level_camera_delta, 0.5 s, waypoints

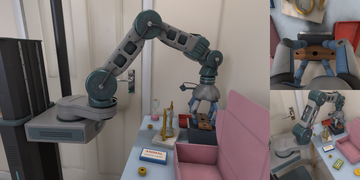R 303 302 646, 0 100 0, 86 0 52, 71, tips 0 -45 157, 44 0 157, 0 45 157, -45 0 157. Base. Camera 406, 0 26 97, 100 0 0

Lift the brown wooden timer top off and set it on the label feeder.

R499514500500499500486t500499500i501500500m500499500r501500500 B500500500
